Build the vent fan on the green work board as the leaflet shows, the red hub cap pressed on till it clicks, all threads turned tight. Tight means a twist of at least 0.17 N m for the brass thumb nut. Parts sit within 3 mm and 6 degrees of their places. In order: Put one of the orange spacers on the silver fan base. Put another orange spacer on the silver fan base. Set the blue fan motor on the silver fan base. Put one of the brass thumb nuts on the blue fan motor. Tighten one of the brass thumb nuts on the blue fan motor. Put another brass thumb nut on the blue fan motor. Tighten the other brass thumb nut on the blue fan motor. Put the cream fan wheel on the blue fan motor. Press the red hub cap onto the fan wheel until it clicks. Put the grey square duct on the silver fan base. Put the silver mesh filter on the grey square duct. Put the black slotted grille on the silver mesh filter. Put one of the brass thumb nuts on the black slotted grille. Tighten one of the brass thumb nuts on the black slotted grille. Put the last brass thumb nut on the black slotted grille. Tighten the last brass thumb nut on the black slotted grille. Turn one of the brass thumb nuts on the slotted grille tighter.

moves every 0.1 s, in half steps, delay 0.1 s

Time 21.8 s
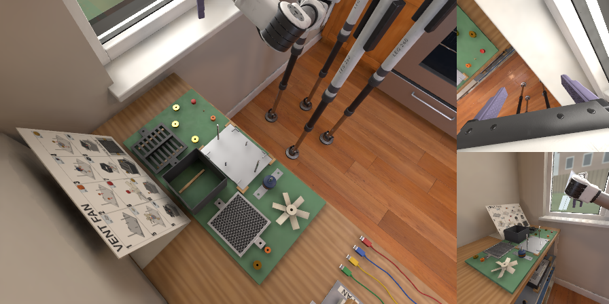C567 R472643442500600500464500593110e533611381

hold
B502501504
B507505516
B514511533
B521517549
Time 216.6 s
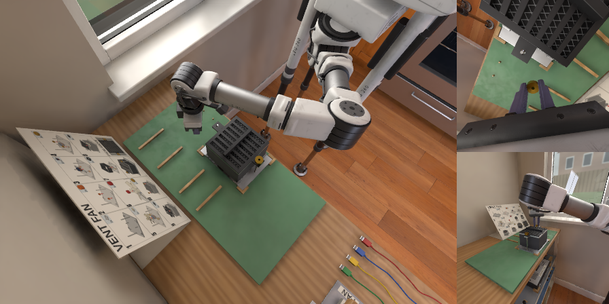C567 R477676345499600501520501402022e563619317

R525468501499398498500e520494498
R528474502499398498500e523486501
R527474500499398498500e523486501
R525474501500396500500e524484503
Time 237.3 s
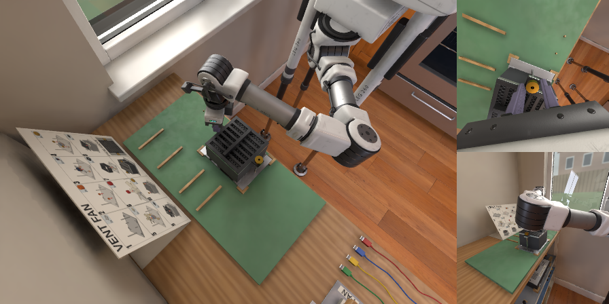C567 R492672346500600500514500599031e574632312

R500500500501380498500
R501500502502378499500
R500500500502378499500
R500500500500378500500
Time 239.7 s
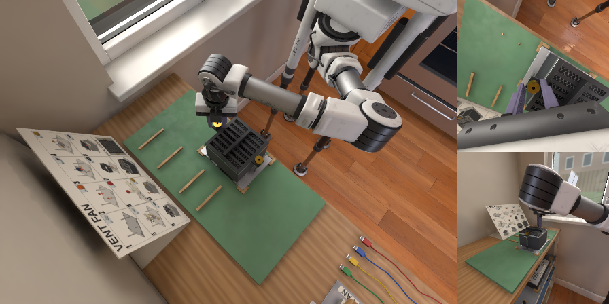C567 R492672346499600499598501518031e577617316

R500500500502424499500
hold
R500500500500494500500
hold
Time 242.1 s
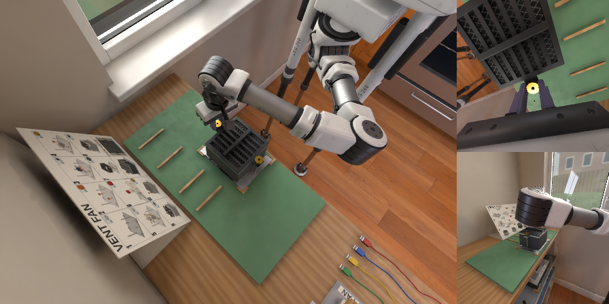C567 R492672345499600501408500461022e575630312

R497500503501624502500e501490502
R497500503501624502500e498496501
R499500502499624502500e501492502
R499500502499626502500e501494502
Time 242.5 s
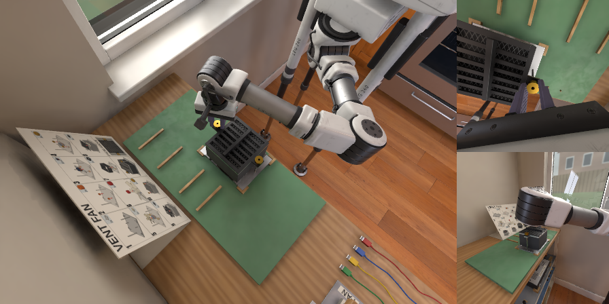C567 R492672345500600501409500542022e574629313

R499502502501626502500
R499502502500626500500e498496501
R499502502498626501500e498498501
R499502502498618501510
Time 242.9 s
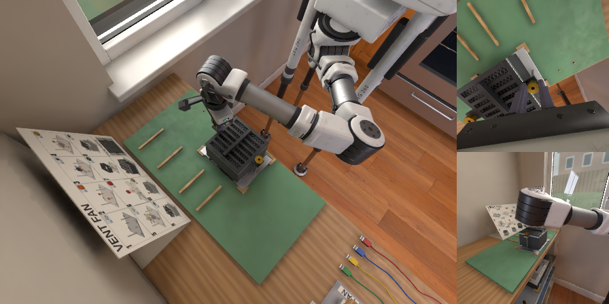C567 R492672346501600501473500596022e574628313

R500502500500576500509
R500500500500532500500
hold
hold
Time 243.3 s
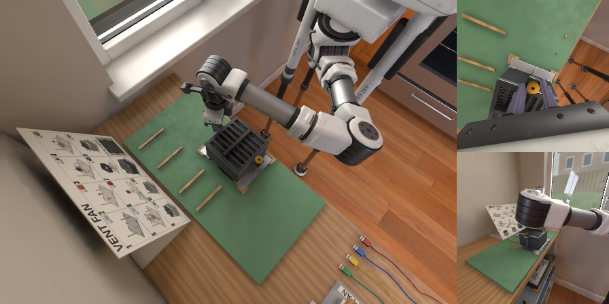C567 R492672346501600500517500599032e573631312

hold
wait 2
R500500500500454500500
R500500500500408500500
R500500500500380500500
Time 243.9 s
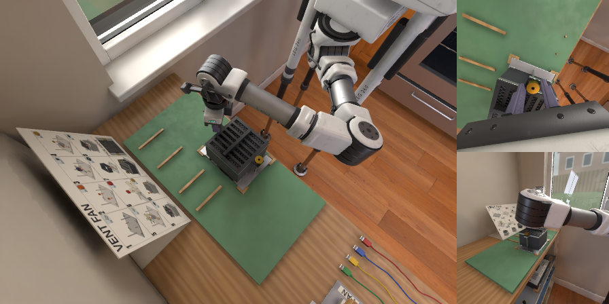C567 R492672346500600500497500600031e574628313

R500500500500378500500e514456511
R500500500502378501500
R500500500502378501500
R501500502502378499500e509470510
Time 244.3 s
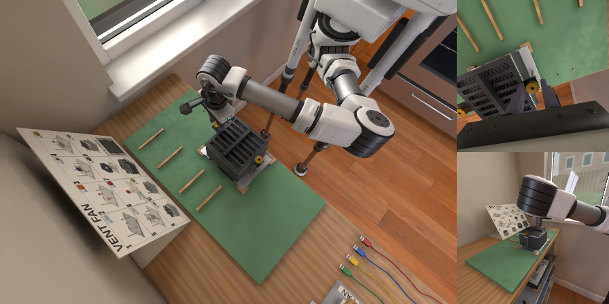C567 R492672346500600501424499565031e577620315

R500500500500378500500e504486505
R500500500500378500500e502502499
R500500500500378500500e501506498
R500500500502378499500e502502499
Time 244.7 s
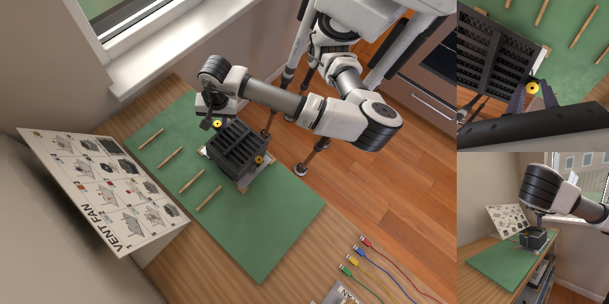C567 R492672346499600501401500486031e577618316

R500500500500378500500e502500499
R499500498500378500500e502502499
R500500500501378502500e502502499
R500500500501378502500e505492503
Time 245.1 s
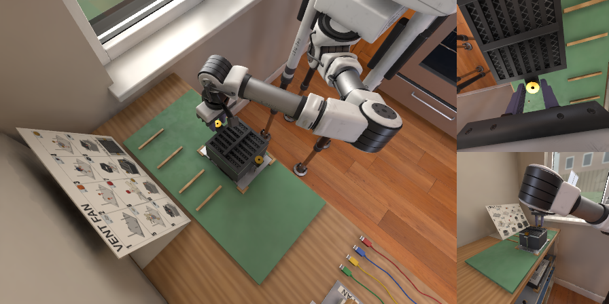C567 R492672346499600500445500417031e577619316

R500500500500378500500e502498499
R502500499500378500500e501496502
R500500500502378499500e499510496
R499500498500378500500e500498500
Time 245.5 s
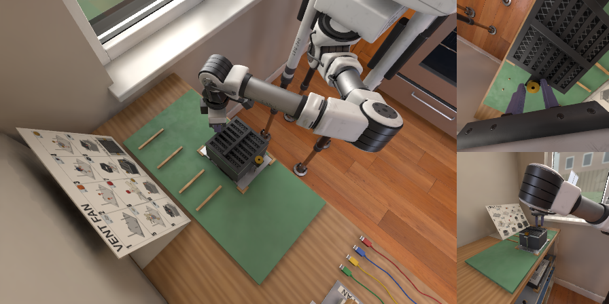C567 R492673346499600499526500403031e578618316

R499500498500378500500e497506497
R500500500500378500500
R501500502502378501500e500502500
R502500499500378500500e501496502
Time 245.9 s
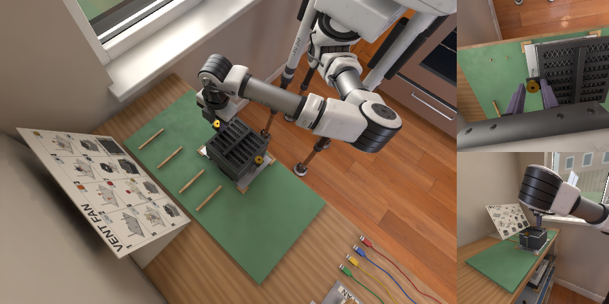C567 R492673346499600499589500455031e577617316

R502500499500378500500e497510497
R500500500500378500500e498496501
R500500500500386500469
R500500500500424500500
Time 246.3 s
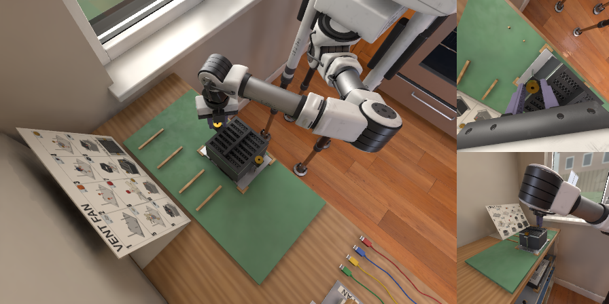C567 R492673346500600499593500537031e577616316

R500500500500468500500
hold
hold
R500500500
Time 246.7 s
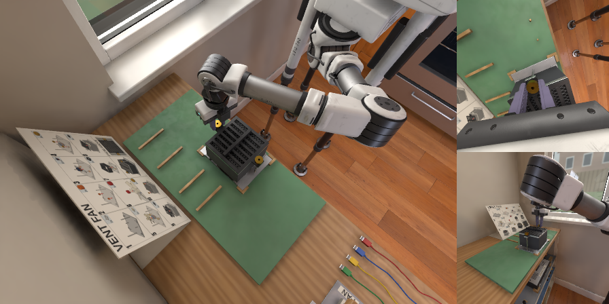C567 R492673345500600499582500557023e577614317

R500500500500508500500
R500500500500544500500
R500500500500584500500
R500500500500608500500e494544485
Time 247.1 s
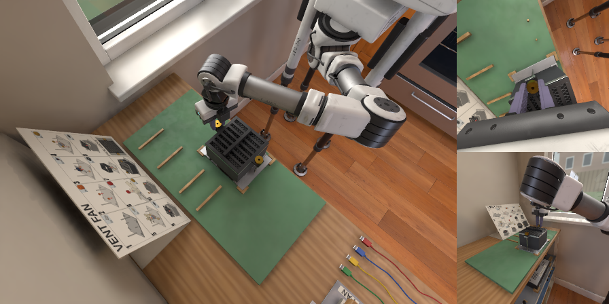C567 R492673345500600499591500541022e577617316

R500500500500614500500
R500500500500614500500
R500500500500614500500
R500500500500614500500e491540490
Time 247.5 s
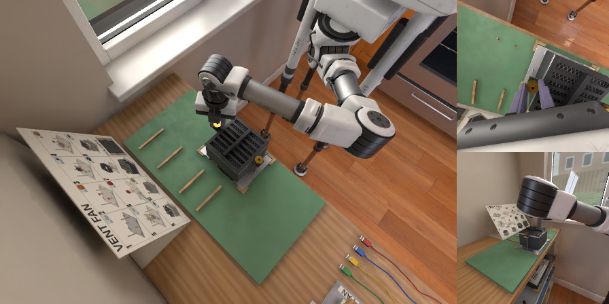C567 R492673346499600499594500465022e576626313

R500500500498614501500e496522495
R500500500498614501500e501508498
R502500499498614501500
R502500499500616500500e502494501
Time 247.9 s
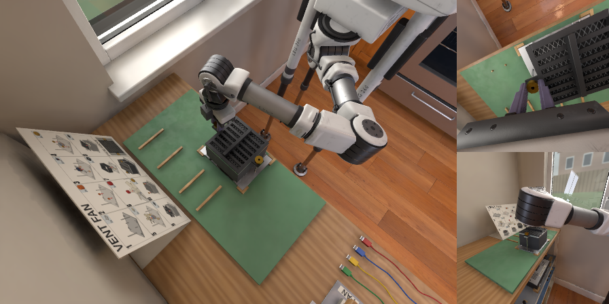C567 R492673346499600500541500409022e575630312

R502500499499616498500
R502500499498614501500e500502500
R502500499498614501500e502496501
R502500499498614501500
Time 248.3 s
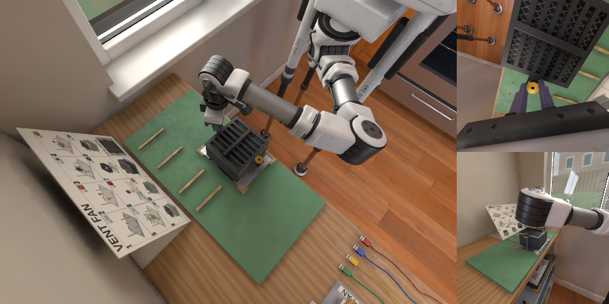C567 R492673346498600501463500407022e575629313

R502500499498614501500e501494502
R502500499498614501500e501494502
R502500499498608501500
R502500499498572501500
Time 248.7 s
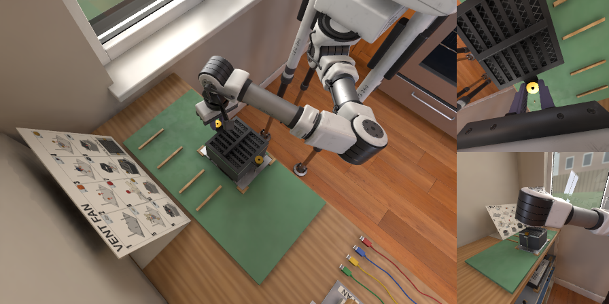C567 R492673346499600501408500460022e575629313

hold
hold
hold
R502500499500538500500e504480505
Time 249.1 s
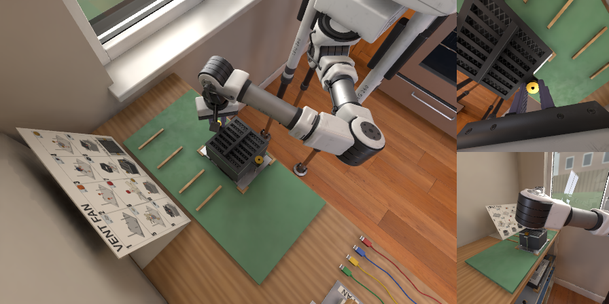C567 R492673346499600501402499481022e575631312

R502500499498574501500e504480505
R502500499498594501500
R502500499498596501500e498506499
R502500499499596498500e498494501
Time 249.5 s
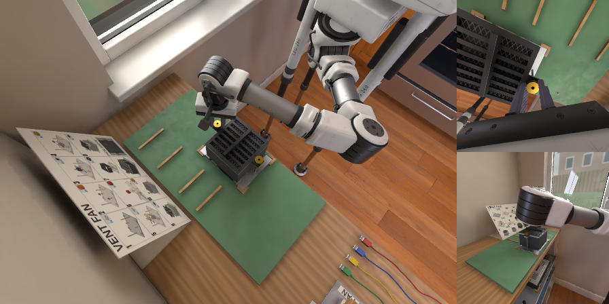C567 R492673346499600501404499529022e575629313

R502500499498590501500
R502500499498560501500
hold
hold
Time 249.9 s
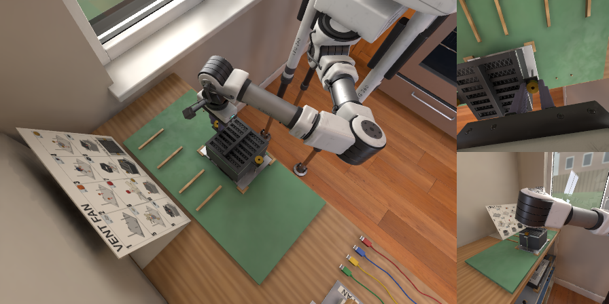C567 R492673346499600501430499572022e575630312

R500500500499500498500
hold
hold
R502500499500548500500e503488503
R502500499500590500500e503486503
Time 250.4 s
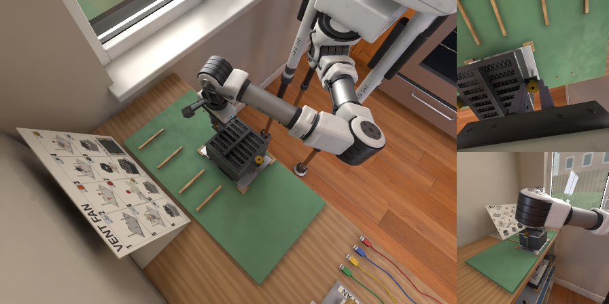C567 R492673346500600501438499578022e575629313

R502500499500576500500
R500500500498534501500
hold
hold
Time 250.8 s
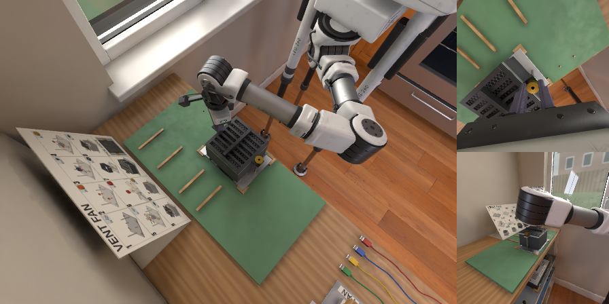C567 R492673346500600500467500595022e575628313

R500500500500550500500
R501500498499590498500
R502500499499576498500
R500500500500534500500
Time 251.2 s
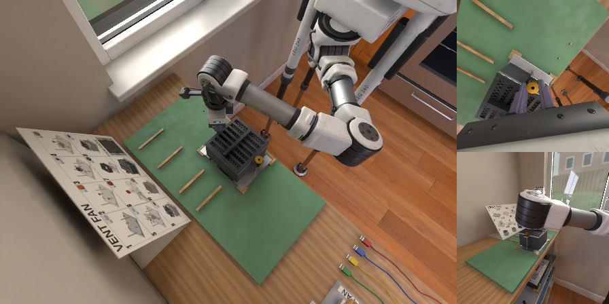C567 R492673346501600500507500600022e573632312

hold
hold
R500500500500502500510
R500500500500502500509
hold
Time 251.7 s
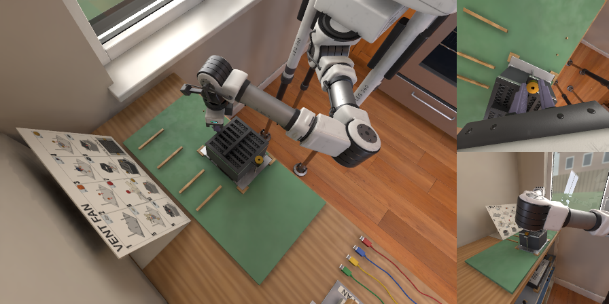C567 R492673346500600500510500599022e573632312

hold
R500500500500494500500
R500500500500456500500
R500500500500416500500
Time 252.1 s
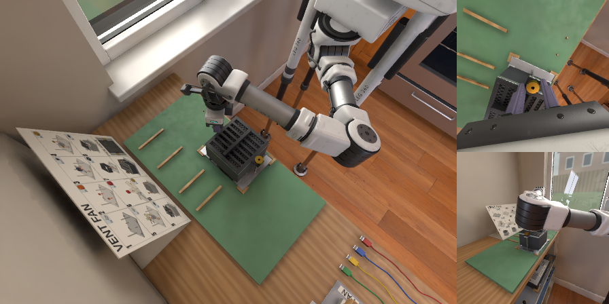C567 R492673346501600500507500600031e574632312

R500498500500392500500
R500498500500388500500
R500500500500386500500
R500500500500386500500
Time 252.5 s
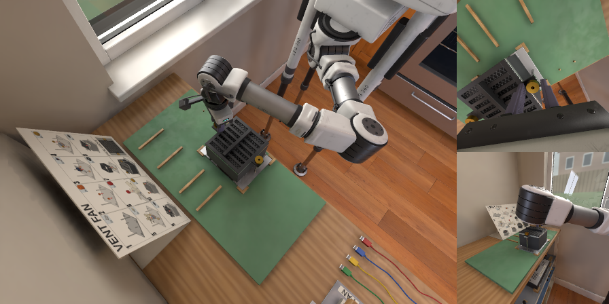C567 R492673346500600500439500579031e575625314

R500500500502388501500e513456515
R500498500502388501500
R500498500500386500500e506484505
R498498501500386500500
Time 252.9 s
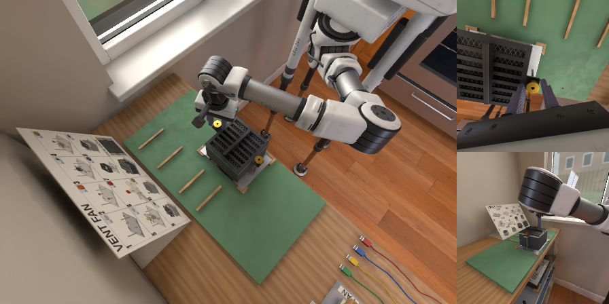C567 R492672346500600501401499513031e578618316

R498502501500388500500e499504498
R499500498500394500469e502504499
R500500500502430501500
R500498500501470502500
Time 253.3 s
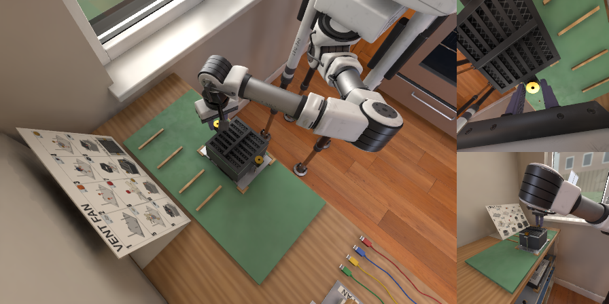C567 R492672346499600500419500442031e578618316

R500500500
R500500500
hold
R500500500500508500500
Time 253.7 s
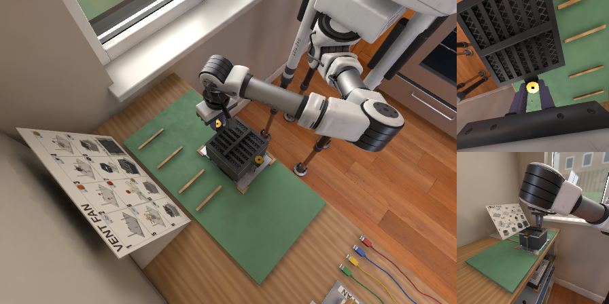C567 R492672346499600501422499437023e578618316

R500500500500550500500
R500500500499588498500
R499500498500574500500
R500500500500534500500
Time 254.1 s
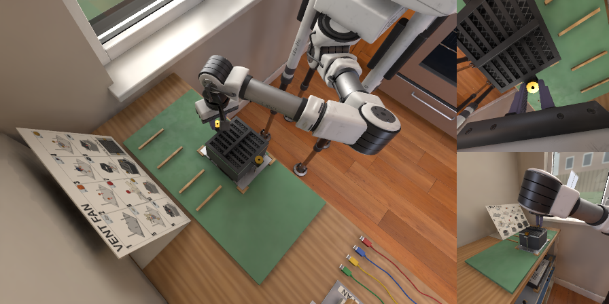C567 R492672346499600501405500469024e577622314

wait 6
R499500502500502500500
hold
hold
R501500502500502500510
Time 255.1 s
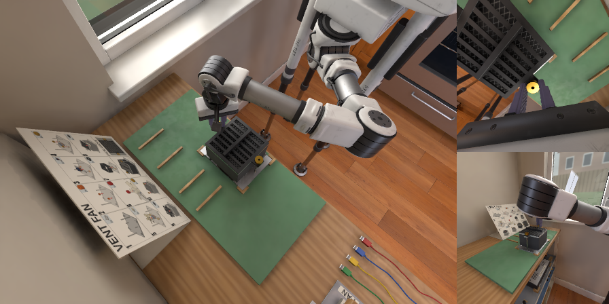C567 R492672346499600501403500476024e577623314

hold
hold
hold
hold
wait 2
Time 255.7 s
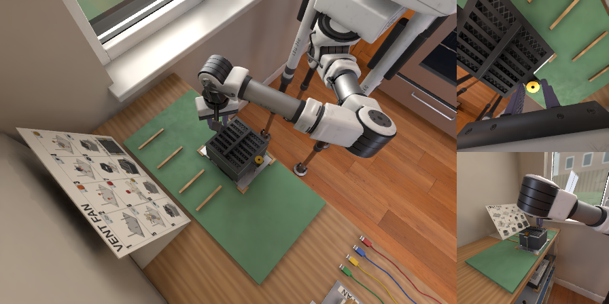C567 R492672346499600501403500476034e577623314

hold
R499490498
R501478498500496500503
R514462485500484500500
R533456470500466500500
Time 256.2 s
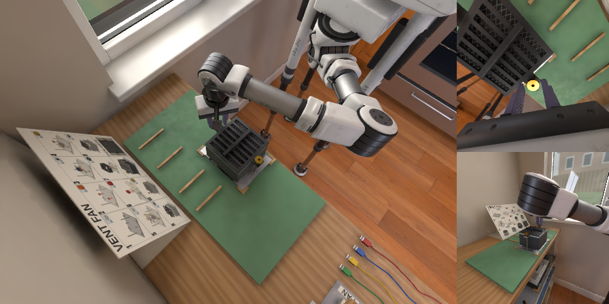C567 R493668345499600501404500472034e578621315

R557464446500442500500
R575480428499422498500
R586492416501410498500
R588494416501408498500
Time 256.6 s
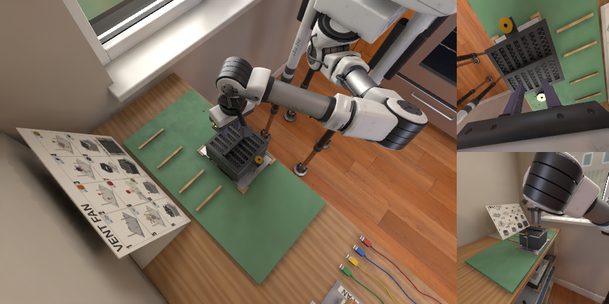C567 R507663332500600501428500430037e595616318

R583496421499414498500
R575496428499424498500
R554508449499444498500
R531518470499466498500
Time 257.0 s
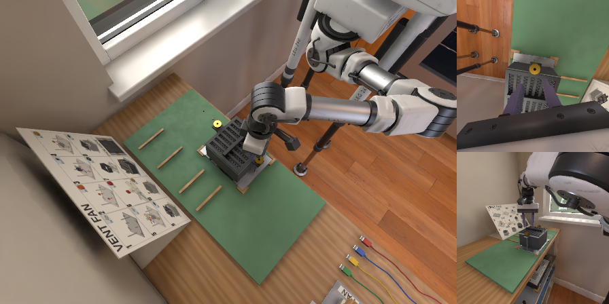C567 R522663318500600501473501404037e611614324

R511526488
R503522495500496500500
R500514500
hold
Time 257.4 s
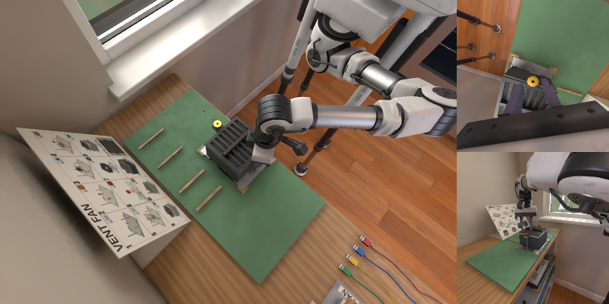C567 R523667316500600501480501402037e612615324

R500500500
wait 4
R500510500
R502520499
R502528499
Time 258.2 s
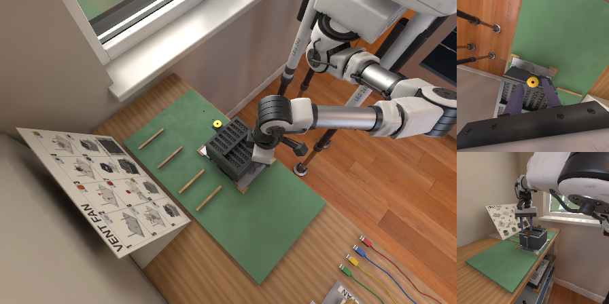C567 R523668316500600501480501402037e612616324

R502524499
R500516500
hold
hold
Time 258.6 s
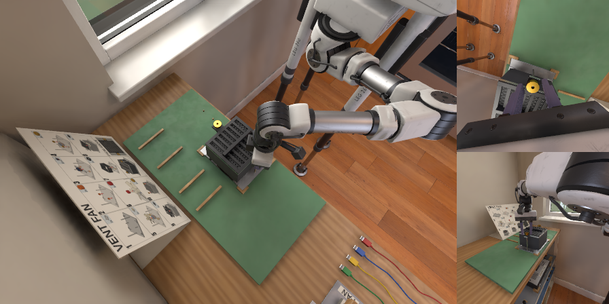C567 R523672316500600501479501402037e613618323

R500500500500500500463
hold
hold
hold
hold
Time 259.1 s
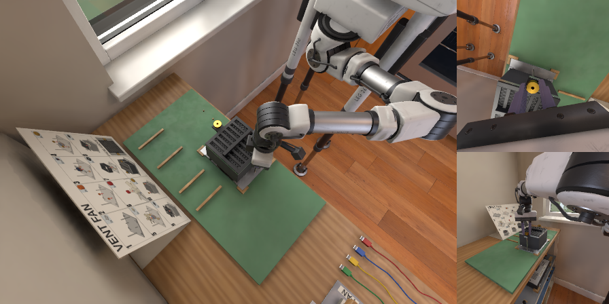C567 R523673316500600501479501402023e613618323

hold
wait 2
R500500500500548500500
R500500500500594500500
R500500500501620502500
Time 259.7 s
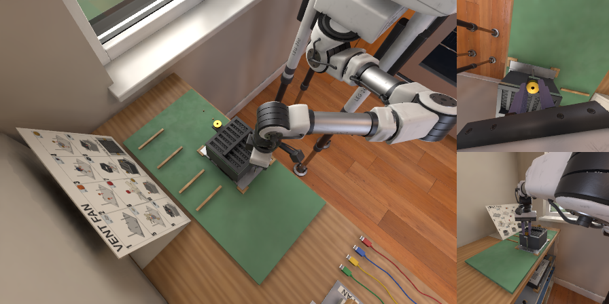C567 R523673316501600501451501413022e612621322

R500500500501620502500
R500500500501620502500
R499500498500614500500e498520492
R500500500500578500500
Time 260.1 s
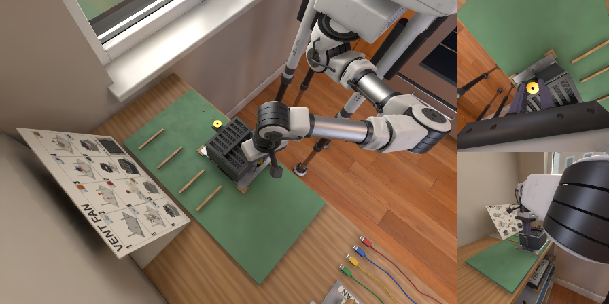C567 R523673316500600501403501474023e612629319

hold
hold
R500500500500502500500
hold
R500500500500502500510
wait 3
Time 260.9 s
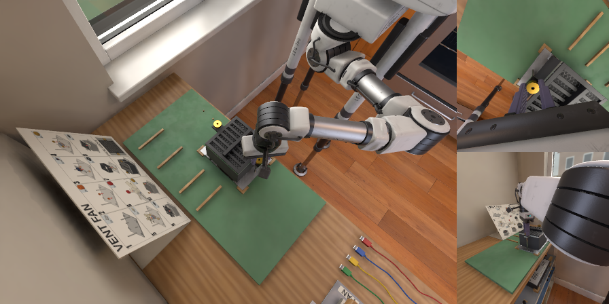C567 R523673316500600501401500489024e612629319

hold
hold
hold
hold
R500488500
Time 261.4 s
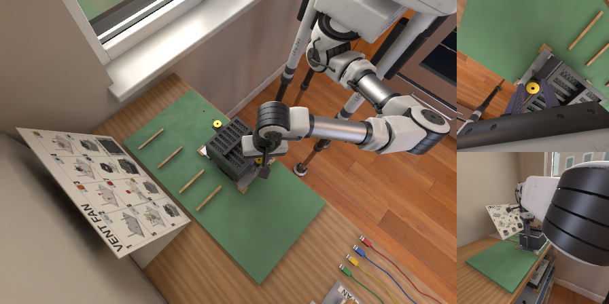C567 R523673316500600501401501490034e612629319

R500472500
R505446503
R512422505500500500540
R529402508500500500540
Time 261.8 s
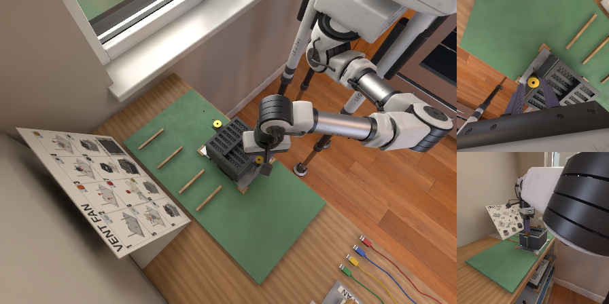C567 R524663316500600501401500490034e612624320

R546396514500500500540e530452531
R557406517500500500540e537458535
R555424515502500499530
R541448511
